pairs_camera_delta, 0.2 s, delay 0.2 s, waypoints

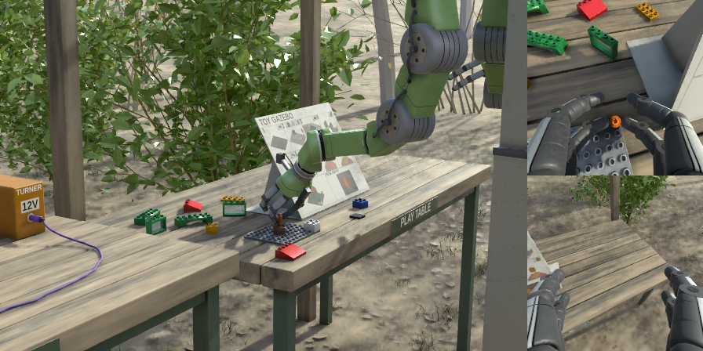R 630 -288 2514, -43 42 80, 84 -12 52, 126, tips 18 -74 147, 18 74 147, -18 74 147, -18 -74 147. L 33 93 2172, -42 66 62, 74 -14 65, 28, tips 18 22 147, 18 -22 147, -18 -15 144, -18 17 144. Base. Camera 585, 0 -98 -21

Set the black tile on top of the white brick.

R: position x=+0 y=+0 z=+0 rotation rx=-0.2 ry=-0.6 rz=-0.4 index index_x=+0 index_y=+0 index_z=+0 middle middle_x=+0 middle_y=+0 middle_z=+0 ring ring_x=+0 ring_y=+0 ring_z=+0 | L: position x=+0 y=-5 z=-1 rotation rx=-0.3 ry=-0.6 rz=-0.2 grip=+1 thumb thumb_x=+0 thumb_y=+1 thumb_z=+0 index index_x=+0 index_y=-1 index_z=+0 middle middle_x=+0 middle_y=-6 middle_z=+2 ring ring_x=+0 ring_y=+5 ring_z=+2 | base forward=+0 left=+0 turn_left=+0.0
